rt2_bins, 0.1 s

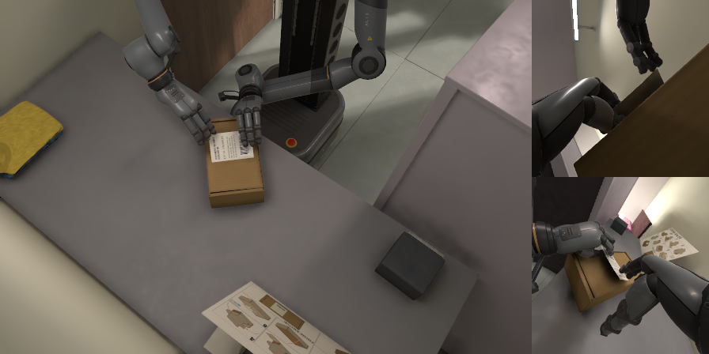R 584 59 129, -3 13 -99, 15 98 13, 96, tips 17 -13 122, 29 106 123, 6 107 125, -18 107 121. L 536 200 102, 65 63 -42, -40 -19 -90, 0, tips 17 -40 123, 24 -53 124, 6 -52 124, -13 -48 121. Base. Camera 1022 601 1146, -37 -26 -89, -59 81 1

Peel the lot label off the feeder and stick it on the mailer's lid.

0 125 133 123 128 128 128 0 128 128 128 128 128 128 128 128 128 128 128 128 128 128 128 128 128 127 255 128 128 128 128 129 127 128 128 128 128 128 128 128 128 128
